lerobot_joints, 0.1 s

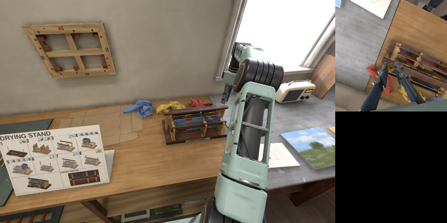R joints 31 55 8 48 -7 78 -64, 618 -309 240, 0 -1 -100, -63 78 -1, 22. Torso joints 453. Base. Camera 3 122 747, 74 -11 -67, -15 -99 0
{"j1.pos": 30.5, "j2.pos": 54.6, "j3.pos": 7.6, "j4.pos": 47.7, "j5.pos": -6.9, "j6.pos": 77.6, "j7.pos": -63.7, "grip.pos": 16, "t1.pos": 453.3, "forward.pos": 0.0, "left.pos": 0.0, "turn_left.pos": 0.0}

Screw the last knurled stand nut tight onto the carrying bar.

{"j1.pos": 30.7, "j2.pos": 55.1, "j3.pos": 7.7, "j4.pos": 46.8, "j5.pos": -7.0, "j6.pos": 77.9, "j7.pos": -64.6, "grip.pos": 10, "t1.pos": 453.2, "forward.pos": 0.0, "left.pos": 0.0, "turn_left.pos": 0.0}
